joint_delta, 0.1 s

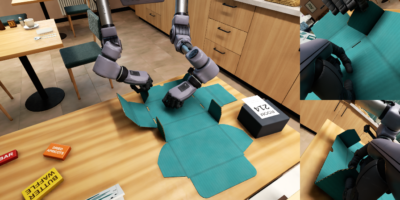R joints 24 -3 92 53 -108 -70, 500 -86 60, -2 27 -96, -5 96 27, 0, tips 16 36 107, 21 53 107, 5 48 67, -12 43 56, -28 39 52. L joints 32 -12 68 38 -84 -72, 579 17 3, 5 -23 -97, -19 95 -23, 2, tips 13 -35 107, 22 -61 109, 5 -44 74, -11 -40 66, -27 -38 60. Torso joints 437. Base. Camera 1144 -178 567, -74 13 -66, 20 98 -4

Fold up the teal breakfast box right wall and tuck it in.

R538497439491529489500t502516493i499486491m500499498r500500500l500501499 L499506478519512484508t498509506i500500500m500500500r500500500l500500500 T499 B500500500
